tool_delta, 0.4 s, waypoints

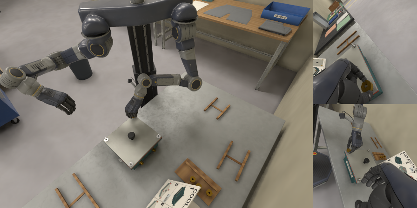R -469 595 498, -1 100 0, 100 1 -4, 40, tips 15 19 124, 21 74 126, 4 74 125, -13 75 122, -28 76 109. L -183 792 591, 1 100 0, 69 0 73, 10, tips 16 -31 124, 15 -67 125, 7 -45 63, -10 -43 56, -22 -42 51. Base. Camera 916, -4 76 65, 100 5 0

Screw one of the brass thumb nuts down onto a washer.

R500500500500500500501t500500500i500499500m500500500r500500500l500500500 L501500499501500513490t503460479i509543476m500500500r500499500l501501501 B500500500
